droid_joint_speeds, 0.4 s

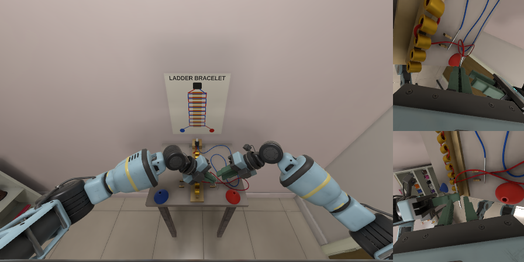R joints 50 40 -43 107 85 -72 44, 434 -106 132, 0 71 -71, -1 -71 -71, 24. L joints 66 22 -71 96 75 -55 78, 431 -67 105, 0 -70 -71, 29 -68 67, 3. Torso joints 488. Base. Head 0 40. Camera 137 0 621, 77 0 -64, 0 -100 0

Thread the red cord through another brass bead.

[0.06, -0.11, -0.03, -0.18, -0.01, -0.01, -0.08, 0.78, 0.11, 0.03, -0.14, -0.02, 0.11, 0.09, -1.90, 1.00, 0.000, 0.000, 0.000, 0.000, 0.00, 0.00]
